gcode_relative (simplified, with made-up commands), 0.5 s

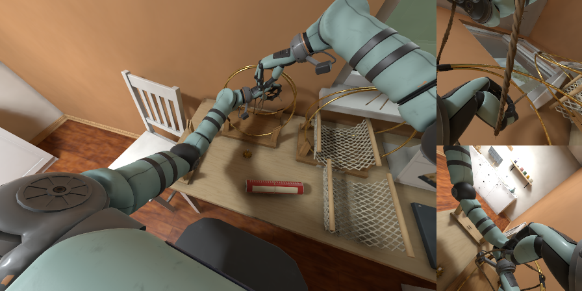R 553 88 1062, -2 17 -99, -13 98 17, 0, tips 13 36 104, 18 41 105, 4 40 104. L 684 37 954, 49 -72 -50, -31 39 -87, 0, tips 15 -33 91, 16 -43 92, 5 -38 53. Base. Head 24 49. Camera 133 32 1353, 50 27 -83, 40 -91 -5

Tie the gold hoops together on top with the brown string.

T1 G91 G1 X0.3 Y-1.7 Z-1.5 A-0.6 B0.2 C0.4 S0.0
T2 G91 G1 X2.2 Y-3.3 Z0.5 A0.3 B-1.1 C-0.7 S0.1
